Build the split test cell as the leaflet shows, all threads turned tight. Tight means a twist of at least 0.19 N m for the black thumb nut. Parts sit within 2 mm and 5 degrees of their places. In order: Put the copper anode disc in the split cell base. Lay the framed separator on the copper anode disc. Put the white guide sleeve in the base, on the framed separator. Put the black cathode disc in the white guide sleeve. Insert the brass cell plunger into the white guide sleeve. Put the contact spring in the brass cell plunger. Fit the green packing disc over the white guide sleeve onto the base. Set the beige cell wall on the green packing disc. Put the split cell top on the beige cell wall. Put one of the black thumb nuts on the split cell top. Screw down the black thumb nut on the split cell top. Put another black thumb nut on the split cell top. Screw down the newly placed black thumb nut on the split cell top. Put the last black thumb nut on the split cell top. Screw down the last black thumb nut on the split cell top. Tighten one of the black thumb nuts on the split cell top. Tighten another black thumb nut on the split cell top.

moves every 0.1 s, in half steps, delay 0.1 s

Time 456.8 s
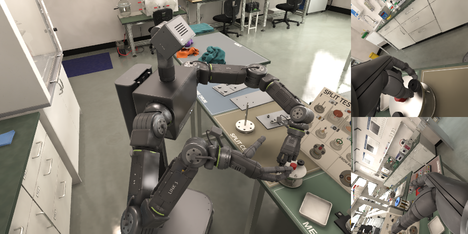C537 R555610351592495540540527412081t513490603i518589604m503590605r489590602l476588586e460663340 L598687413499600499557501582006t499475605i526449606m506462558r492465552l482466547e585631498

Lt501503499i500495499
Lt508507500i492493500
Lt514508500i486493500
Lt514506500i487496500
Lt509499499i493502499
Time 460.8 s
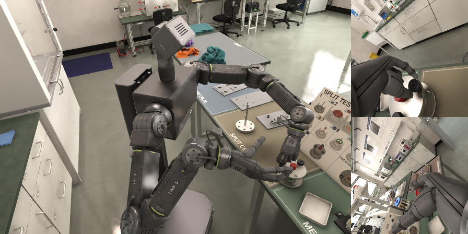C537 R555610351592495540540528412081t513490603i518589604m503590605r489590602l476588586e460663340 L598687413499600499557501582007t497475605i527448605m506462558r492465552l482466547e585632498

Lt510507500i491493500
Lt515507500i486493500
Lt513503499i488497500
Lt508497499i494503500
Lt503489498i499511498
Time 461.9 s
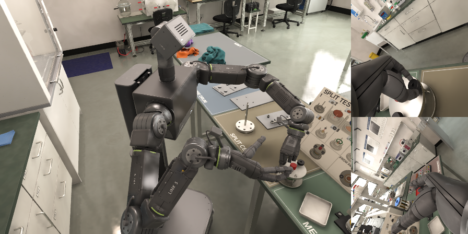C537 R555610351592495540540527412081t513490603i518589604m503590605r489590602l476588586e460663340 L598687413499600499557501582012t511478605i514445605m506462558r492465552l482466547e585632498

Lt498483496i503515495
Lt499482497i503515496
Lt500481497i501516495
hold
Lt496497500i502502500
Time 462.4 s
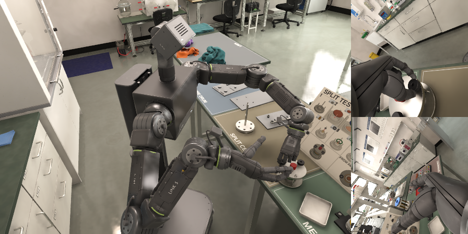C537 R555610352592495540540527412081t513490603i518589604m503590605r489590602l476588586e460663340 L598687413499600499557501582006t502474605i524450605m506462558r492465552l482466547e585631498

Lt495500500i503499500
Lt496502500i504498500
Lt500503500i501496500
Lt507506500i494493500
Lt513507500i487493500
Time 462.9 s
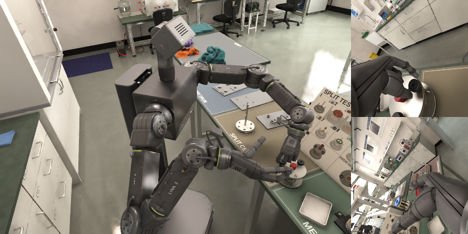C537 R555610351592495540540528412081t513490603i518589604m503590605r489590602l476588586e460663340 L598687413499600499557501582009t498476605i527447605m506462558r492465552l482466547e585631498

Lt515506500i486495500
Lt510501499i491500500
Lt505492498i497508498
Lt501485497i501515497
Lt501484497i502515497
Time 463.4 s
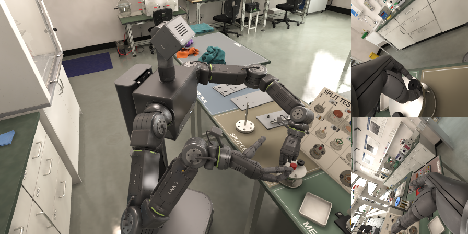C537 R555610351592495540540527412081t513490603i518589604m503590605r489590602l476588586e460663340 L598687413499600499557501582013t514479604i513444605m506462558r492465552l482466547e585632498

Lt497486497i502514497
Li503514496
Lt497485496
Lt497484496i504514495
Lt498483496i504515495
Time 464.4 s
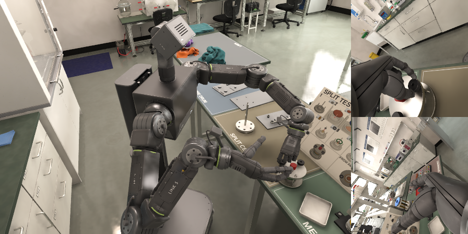C537 R555610352592495540540527412081t513490603i518589604m503590605r489590602l476588586e460663340 L598687413499600499557501582005t501474605i524450605m506462558r492465552l482466547e585631498

Lt495501500i505498500
Lt497503500i503496500
Lt503505499i497494500
Lt511507500i490492500
Lt515507500i485494500
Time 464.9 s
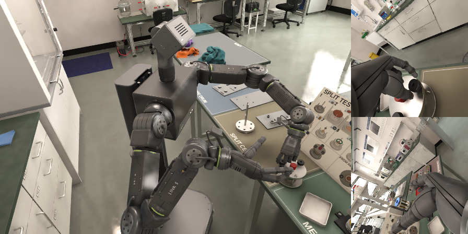C537 R555610351592495540540528412081t513490603i518589604m503590605r489590602l476588586e460663340 L598687413499600499557501582013t502478605i523443605m506462558r492465552l482466547e585632498

Lt512503500i489498500
Lt507495499i495505500
Lt502487497i500513498
Lt501484496i502516496
Lt497486496i502514496
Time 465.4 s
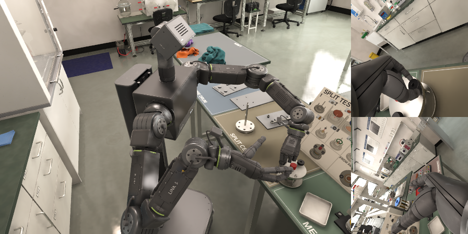C537 R555610351592495540540527412081t513490603i518589604m503590605r489590602l476588586e460663340 L598687413499600499557501582012t513478604i513445605m506462558r492465552l482466547e585632498

Lt497486497
Lt497485497i503514496
hold
Lt498484496i504515495
Lt498483496
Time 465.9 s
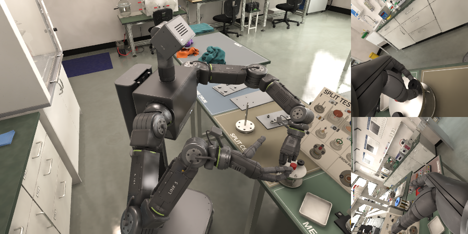C537 R555610351592495540540527412081t513490603i518589604m503590605r489590602l476588586e460663340 L598687413499600499557501582011t509478605i516446606m506462558r492465552l482466547e585631498

Lt499482497i503516495
Lt500482497
Lt502482497i498515495
Lt496498500i502501500
Lt496501500i504498500
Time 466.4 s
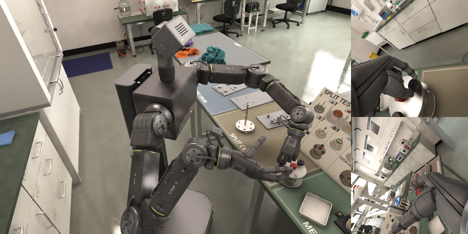C537 R555610352592495540540527412081t513490603i518589604m503590605r489590602l476588586e460663340 L598687413499600499557501582005t500474605i524450605m506462558r492465552l482466547e585631498

Lt496502500i504497500
Lt501504500i500495500
Lt508507500i493493500
Lt514507500i486493500
Lt514505499i487496500
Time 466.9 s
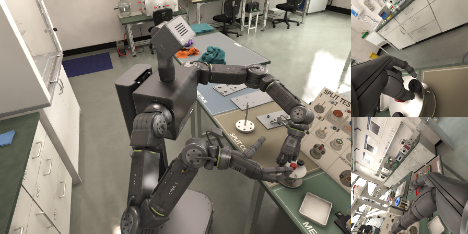C537 R555610351592495540540527412081t513490603i518589604m503590605r489590602l476588586e460663340 L598687413499600499557501582015t505480605i520442605m506462558r492465552l482466547e585631498

Lt509499499i492502500
Lt504491498i498510498
Lt501485497i501516497
Lt497485497i502515496
hold
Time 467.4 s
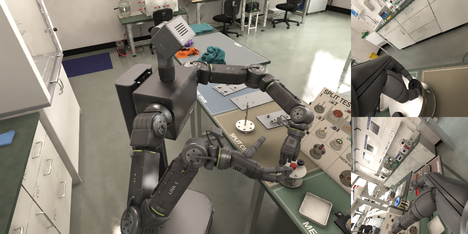C537 R555610351592495540540527412081t513490603i518589604m503590605r489590602l476588586e460663340 L598687413499600499557501582012t513478604i513445605m506462558r492465552l482466547e585631498

Lt497486497i503514496
Lt498485496
Lt497484496i504514495
Lt498483496i504515495
Lt499482497i504515495
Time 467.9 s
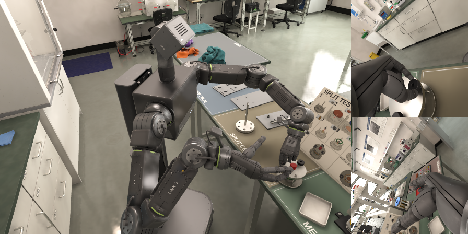C537 R555610351592495540540527412081t513490603i518589604m503590605r489590602l476588586e460663340 L598687413499600499557501582010t507477604i517446605m506462558r492465552l482466547e585631498

Lt500482497i501515495
Lt502482498i499515496
L498500502t497497500i503502500
Lt496500500i504500500
Lt495501500i504498500
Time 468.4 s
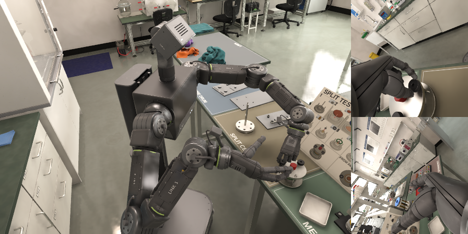C537 R555610351592495540540527412081t513490603i518589604m503590605r489590602l476588586e460663340 L598687413500600499557501582006t499474605i525449605m506462558r492465552l482466547e585631498

Lt498503500i501496500
Lt505506500i495494500
Lt513507500i489493500
Lt515506500i486495500
Lt511502499i490499500
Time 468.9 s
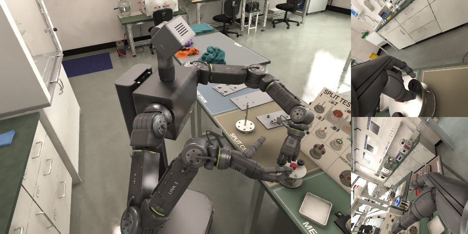C537 R555610351592495540540527412081t513490603i518589604m503590605r489590602l476588586e460663340 L598687413499600499557501582017t509481605i517441606m506462558r492465552l482466547e585632498

Lt506494498i497506499
Lt502487497i501514497
Lt501484496i502516496
Lt497486497
Lt497486497
Lt497485497i504514496
Lt497484496
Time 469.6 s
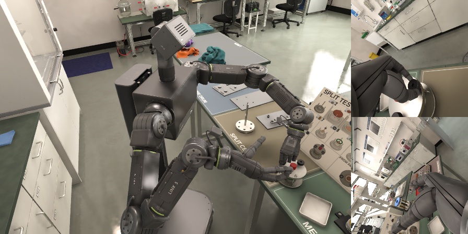C537 R555610351592495540540527412081t513490603i518589604m503590605r489590602l476588586e460663340 L598687413499600499557501582012t512478604i513445605m506462558r492465552l482466547e585632498

Lt497483496i504515495
Lt498482496i503516495
Lt499482497
Lt500482497i499516495
hold
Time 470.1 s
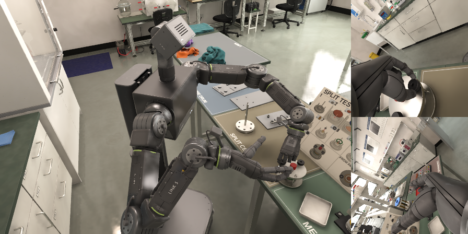C537 R555610351592495540540527412081t513490603i518589604m503590605r489590602l476588586e460663340 L598687413499600499557501582007t504475605i523448605m506462558r492465552l482466547e585632498

Lt496498500i503501500
Lt495501500i505498500
Lt497502500i504497500
Lt502505500i498495500
Lt510507500i491493500
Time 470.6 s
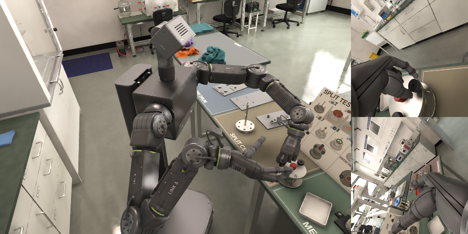C537 R555610351592495540540528412081t513490603i518589604m503590605r489590602l476588586e460663340 L598688413499600499557501582008t497475605i528448605m506462558r492465552l482466547e585632498

Lt514507500i486493500
Lt513503500i488497500
Lt508497499i494503499
Lt503489498i499511498
Lt501484497i502516497
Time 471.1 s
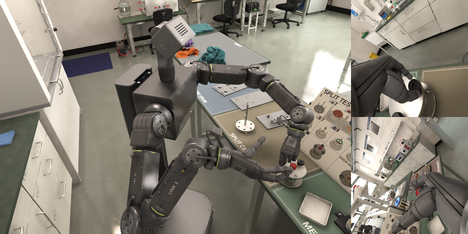C537 R555610351592495540540527412081t513490603i518589604m503590605r489590602l476588586e460663340 L598687413499600499557501582015t513480605i513443605m506462558r492465552l482466547e585632498

Lt497485497i502514497
Li502514496
Li503514495
Lt498485496
Lt498484496i504514495
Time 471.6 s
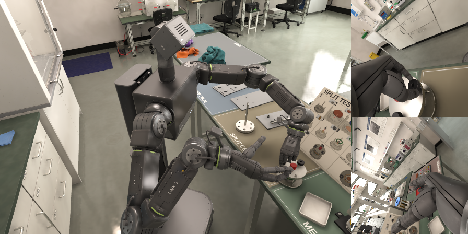C537 R555610351592495540540527412081t513490603i518589604m503590605r489590602l476588586e460663340 L598687413499600499557501582012t510478605i514446605m506462558r492465552l482466547e585632498

Lt498483496i504515495
Lt498482497i503515496
Lt500481497i500515496
Li498515495
Lt496497500i503502500
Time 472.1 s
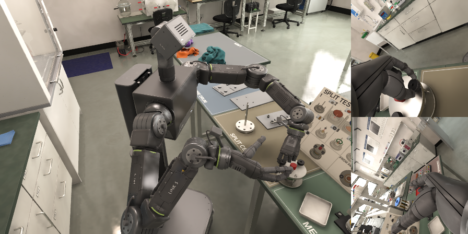C537 R555610352592495540540527412081t513490603i518589604m503590605r489590602l476588586e460663340 L598687414499600499557501582006t502474605i523449605m506462558r492465552l482466547e585632498

Lt495499500i504499500
Lt495501500i504498500
Lt500503500i501496500
Lt507506500i494493500
Lt513507500i487493500
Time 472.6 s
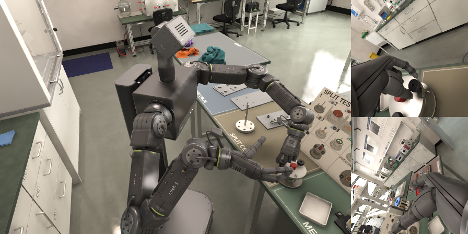C537 R555610351592495540540528412081t513490603i518589604m503590605r489590602l476588586e460663340 L598688413499600499557501582011t500477605i526445605m506462558r492465552l482466547e585632498

Lt514506499i486495500
Lt510501499i491500500
Lt505492498i498508498
Lt502486497i502515497
Lt501484497i502515497
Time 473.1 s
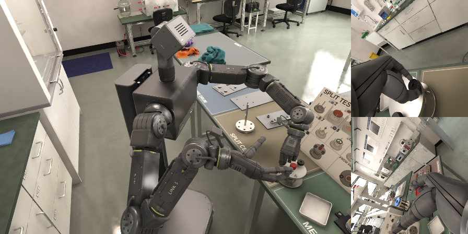C537 R555610351592495540540527412081t513490603i518589604m503590605r489590602l476588586e460663340 L598688413499600499557501582013t514479604i513444605m506462558r492465552l482466547e585632498

Lt498486497i502514497
Lt497486497i502514496
Lt497485496i503514495
Lt497484496i504514495
Lt497483496i504515495
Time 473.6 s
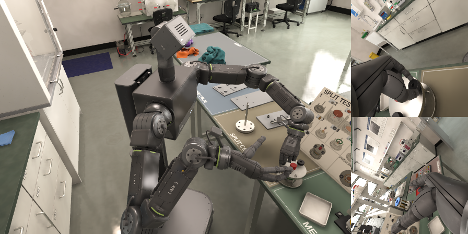C537 R555610351592495540540527412081t513490603i518589604m503590605r489590602l476588586e460663340 L598687413499600499557501582011t509478604i516446605m506462558r492465552l482466547e585632498

Lt498482497i503515495
Lt500482497i501515495
Lt502482497i499515495
Li497515495
Lt497499500i503500500
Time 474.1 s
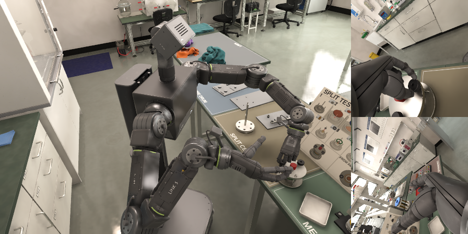C537 R555610352592495540540527412081t513490603i518589604m503590605r489590602l476588586e460663340 L598687413500600499557501582004t500473604i524451605m506462558r492465552l482466547e585631498

Lt496502500i505497500
Lt498503500i503496500
Lt504506500i497493500
Lt510508500i489492500
Lt514507500i485494500
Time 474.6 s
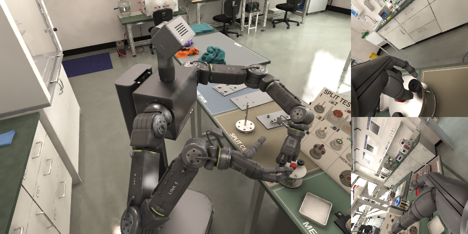C537 R555610351592495540540528412081t513490603i518589604m503590605r489590602l476588586e460663340 L598688413499600499557501582013t502479605i523443605m506462558r492465552l482466547e585632498

Lt512503500i489498500
Lt507495499i495505499
Lt503487498i500513498
Lt501484497i502516497
Lt497486497i502514497
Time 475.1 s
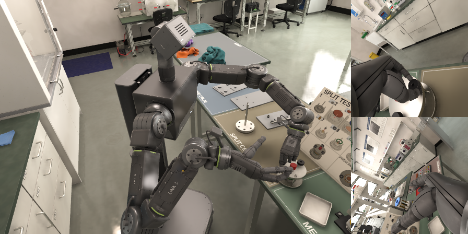C537 R555610351592495540540527412081t513490603i518589604m503590605r489590602l476588586e460663340 L598688413499600499557501582012t514478604i513445605m506462558r492465552l482466547e585632498

hold
Lt497486496i503514495
Lt497485496i504514495
Lt498484496i505515495
Lt498483497
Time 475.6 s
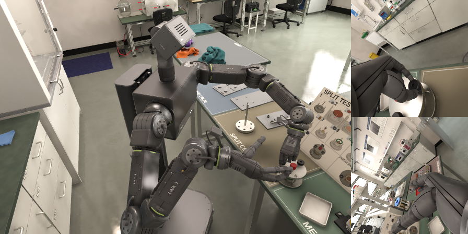C537 R555610351592495540540527412081t513490603i518589604m503590605r489590602l476588586e460663340 L598687413499600499557501582011t508477604i517446605m506462558r492465552l482466547e585632498

Lt500482497i502515495
Li499515496
Lt503483498i498515496
Lt497498500i503501500
Lt495501500i505498500
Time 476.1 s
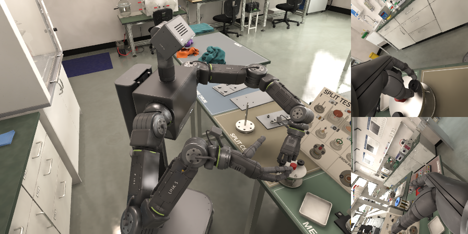C537 R555610352592495540540527412081t513490603i518589604m503590605r489590602l476588586e460663340 L598687413500600499557501582005t500474605i524450605m506462558r492465552l482466547e585631498

Lt496502500i504497500
Lt501504500i500495500
Lt508507500i492493500
Lt514507500i487493500
Lt514505500i487495500
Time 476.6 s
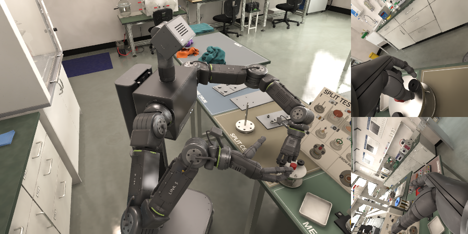C537 R555610351592495540540527412081t513490603i518589604m503590605r489590602l476588586e460663340 L598688413499600499557501582015t505480605i520442606m506462558r492465552l482466547e585632498

Lt509499499i493502499
Lt504490498i498510498
Lt501485497i501516497
Lt497485497i502515497
hold
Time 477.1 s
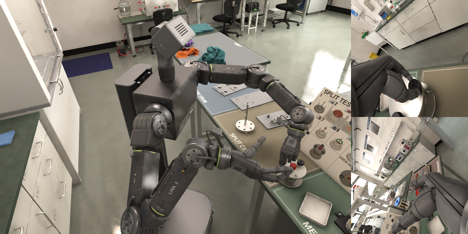C537 R555610351592495540540527412081t513490603i518589604m503590605r489590602l476588586e460663340 L598687413499600499557501582012t514478604i512445605m506462558r492465552l482466547e585632498

Li503514495
Lt498485496i504514495
Lt498484496
Lt498483496i503515495
Lt499482497i502515496
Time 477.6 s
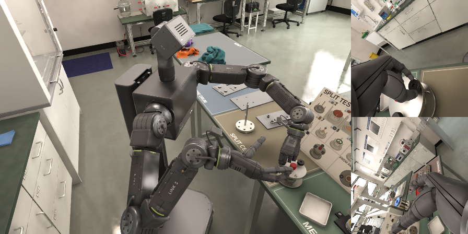C537 R555610351592495540540527412081t513490603i518589604m503590605r489590602l476588586e460663340 L598687413499600499557501582010t507477604i518446605m506462558r492465552l482466547e585632498

Lt500482497i501515496
Lt502482497i500515495
Lt497497500i504503500
Lt496500500i504500500
Lt496502500i504497500
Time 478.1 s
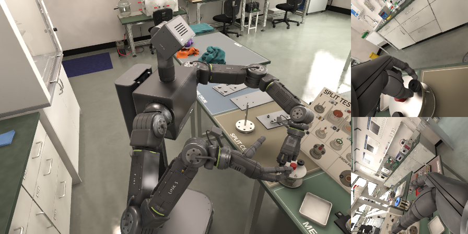C537 R555610351592495540540527412081t513490603i518589604m503590605r489590602l476588586e460663340 L598687413499600499557501582005t499474605i526450606m506462558r492465552l482466547e585631498

Lt498503500i501496500
L498500502t505506500i495493500
Lt512507500i489493500
Lt515506500i486495500
Lt512502500i491499500
